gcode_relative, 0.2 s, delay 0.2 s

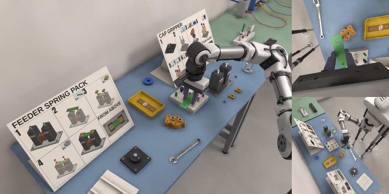R 646 49 1043, 0 0 -100, 100 6 0, 29. Base. Camera 305 697 1736, 48 -53 -69, -74 -67 0

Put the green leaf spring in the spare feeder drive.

G91 G1 X3.6 Y-49.0 Z2.2 A-0.1 B-0.1 C-0.8 S0.0
